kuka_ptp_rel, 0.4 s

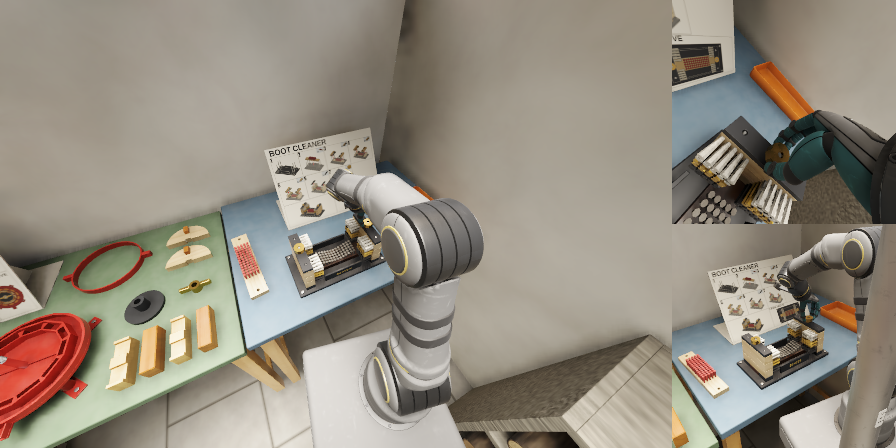R joints 1 12 5 109 -43 62 104, 465 -73 139, 0 1 -100, 21 -98 -1, 23, tips 14 20 104, 20 55 105, 6 56 105. Torso joints 507. Base. Camera 17 141 658, 66 -16 -74, -23 -97 0

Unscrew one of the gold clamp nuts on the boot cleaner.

PTP_REL {A1 5.31, A2 -7.90, A3 -4.33, A4 9.09, A5 16.87, A6 -25.97, A7 -49.90}
GRIP(7.7)
SET_thumb({thumb_x -1.3, thumb_y -0.5, thumb_z 0.7})
